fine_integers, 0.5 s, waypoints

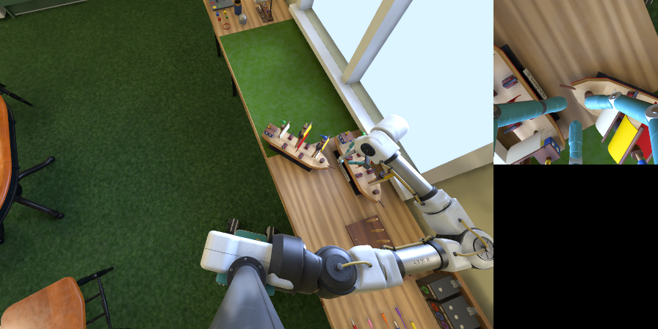R 480 -339 305, 8 5 -100, 50 86 8, 24, tips 0 -18 199, 16 9 200, -16 9 200. Base. Camera 31 1 1194, 35 8 -93, 21 -98 -1
48013,-33930,30511,7992,29729,1040,2431,0,-1802,19930,1647,932,19990,-1621,936,19994,0,0,0

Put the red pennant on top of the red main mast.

32231,-47160,22130,11256,29080,671,2427,0,-1796,19933,1643,917,19995,-1712,954,19990,-12,12,-1
